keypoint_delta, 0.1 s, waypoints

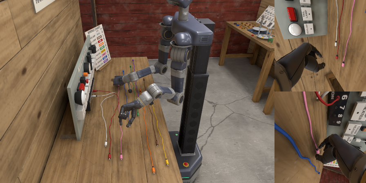R -157 897 1580, -8 64 76, -100 0 -10, 12, tips 15 28 124, 15 67 126, 6 43 74, -10 40 66, -21 39 60. L -69 761 913, -28 65 -71, 93 0 -37, 13, tips 15 -27 124, 15 -66 125, 6 -44 74, -10 -40 66, -21 -39 60. Base. Camera 1733, 0 52 85, 100 0 0

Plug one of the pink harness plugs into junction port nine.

R499503501496501499505501500t500503500i500495499m500500498r500500500l500500500 L499499500497501502505501498t500500500i499500500m500500501r500500500l500500500 B500500500
